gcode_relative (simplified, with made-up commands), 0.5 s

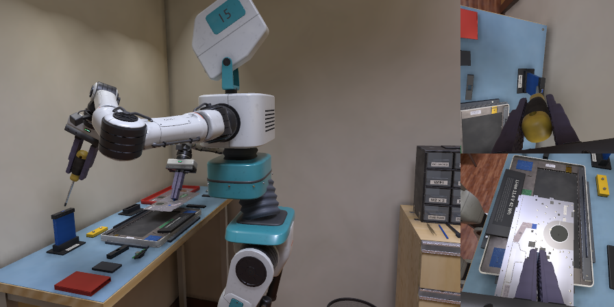R 366 -109 79, 1 55 -84, 100 -2 0, 3. L 462 322 267, 50 -5 -87, 85 22 48, 33. Base. Camera -278 1112 449, 30 -94 -14, -95 -30 -2

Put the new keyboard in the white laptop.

T1 G91 G1 X25.3 Y111.0 Z-0.5 A-0.1 B-0.2 C0.2 S0.3
T2 G91 G1 X0.0 Y0.0 Z0.0 A0.0 B0.0 C0.0 S22.9
